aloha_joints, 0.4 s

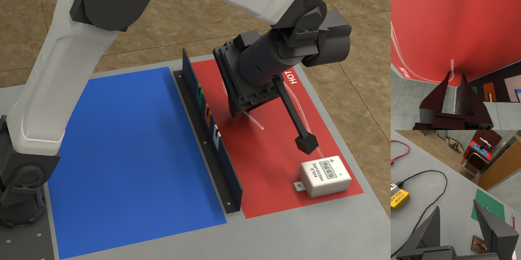R joints -36 -66 167 29 54 115, 289 -304 119, 85 10 -52, 42 -72 55, 75. L joints -6 28 95 64 124 99, 413 395 14, -16 54 -83, -97 -23 3, 26. Camera 132 -250 725, 21 64 -74, 96 -27 3
[-0.103, 0.495, 1.659, 1.110, 2.159, 1.731, 0.35, -0.628, -1.157, 2.912, 0.508, 0.951, 2.000, 1.00]

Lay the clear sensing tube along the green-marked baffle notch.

[-0.103, 0.490, 1.666, 1.072, 2.165, 1.725, 0.00, -0.628, -1.157, 2.912, 0.508, 0.951, 2.000, 1.00]
